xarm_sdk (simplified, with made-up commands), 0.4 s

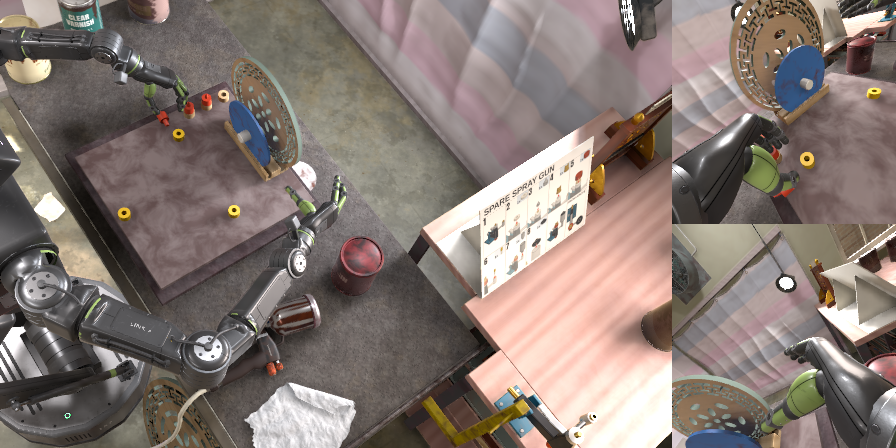R 663 -250 1073, 39 89 -24, 92 -38 9, 96, tips 15 -12 123, 21 106 124, 4 106 125, -13 107 122, -28 104 102. L 522 175 966, -2 -33 -94, -93 36 -10, 44, tips 14 -18 124, 21 -76 125, 4 -76 126, -12 -77 122, -27 -78 109. Base. Camera 39 -782 2452, 39 27 -88, 79 -59 17
right.set_servo_cartesian([662.8, -249.6, 1073.4, 159.5, -74.9, 87.2])
right.set_gripper_position(850)
right.move_thumb(15.0, -12.0, 123.1)
right.move_index(21.1, 105.7, 124.2)
right.move_middle(4.0, 106.3, 125.3)
right.move_ring(-12.5, 106.7, 121.6)
right.move_little(-28.1, 104.4, 102.2)
left.set_servo_cartesian([522.0, 175.3, 966.1, -174.0, -18.2, -112.8])
left.set_gripper_position(386)
left.move_thumb(14.5, -17.7, 124.5)
left.move_index(20.8, -76.3, 125.4)
left.move_middle(4.1, -76.3, 125.7)
left.move_ring(-12.4, -76.5, 121.5)
left.move_little(-27.2, -78.3, 109.3)
base.move(0.0, 0.0, 0.0)

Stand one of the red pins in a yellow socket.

left.set_servo_cartesian([519.4, 202.9, 963.5, -170.7, -33.0, -108.1])
left.set_gripper_position(387)
left.move_thumb(14.6, -17.6, 124.5)
left.move_index(20.7, -76.3, 125.4)
left.move_middle(4.2, -76.0, 125.7)
left.move_ring(-12.4, -76.2, 121.5)
left.move_little(-27.1, -78.5, 109.3)
base.move(-0.1, -0.1, 0.0)
